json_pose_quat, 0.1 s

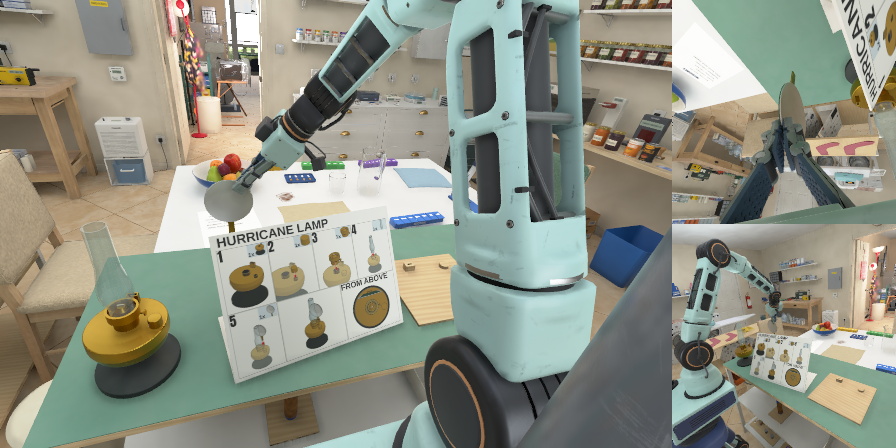R 605 189 326, 37 55 -75, -93 23 -29, 2. Base. Camera -82 209 635, 81 -29 -51, -29 -95 8
{"arm": {"position": [0.605, 0.189, 0.326], "rotation": [0.341, -0.614, 0.706, 0.090], "gripper": 0.002}, "base": [0.000, 0.000, 0.000]}

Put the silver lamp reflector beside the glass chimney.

{"arm": {"position": [0.597, 0.242, 0.327], "rotation": [0.342, -0.614, 0.706, 0.091], "gripper": 0.000}}
